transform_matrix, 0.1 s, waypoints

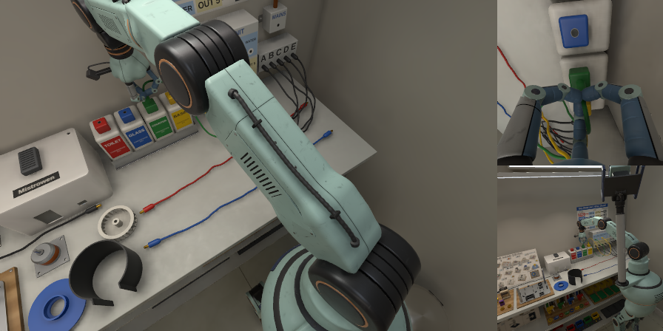R 661 141 200, 6 -4 -100, 82 -57 7, 0, tips 0 -5 130, 9 6 131, -8 4 131. Base. Head -32 58. Camera 25 173 696, 45 -28 -85, -53 -85 0
matrix: 0.568 0.821 0.062 0.661 0.823 -0.566 -0.039 0.141 0.003 0.073 -0.997 0.200; gripper: 0.000; thumb: 0.000 -0.005 0.130; index: 0.009 0.006 0.131; middle: -0.008 0.004 0.131
base: 0.000 0.000 0.000
head: -0.557 1.011

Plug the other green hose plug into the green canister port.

matrix: 0.566 0.822 0.056 0.662 0.824 -0.564 -0.045 0.140 -0.005 0.072 -0.997 0.183; thumb: 0.000 0.002 0.127; index: -0.004 -0.002 0.124; middle: 0.003 -0.002 0.124
base: 0.000 0.000 0.001
head: -0.550 1.002
